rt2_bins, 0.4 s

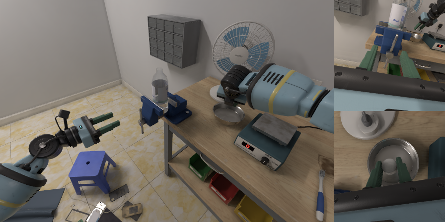R 754 -247 103, 51 -29 -81, -50 -87 0, 30. L 589 241 117, 70 -71 -6, -71 -70 0, 50. Camera 209 6 493, 76 6 -64, 7 -100 0

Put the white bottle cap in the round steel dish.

0 129 126 117 128 128 128 253 128 128 128 128 128 128 139
